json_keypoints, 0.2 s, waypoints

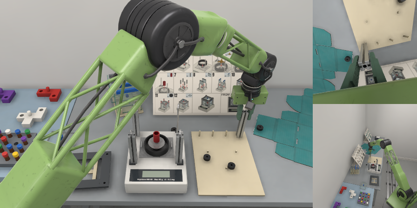R 957 -284 101, 0 0 -100, -55 84 0, 27. Base. Camera 141 -451 814, 64 44 -64, 56 -83 -1
{"arm": {"points": [956.7, -284.3, 221.5, 969.7, -303.7, 101.5, 944.1, -264.8, 101.5]}, "base": [0.0, 0.0, 0.000]}

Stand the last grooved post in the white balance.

{"arm": {"points": [956.6, -284.3, 221.6, 965.5, -297.4, 101.6, 948.1, -270.9, 101.6]}}
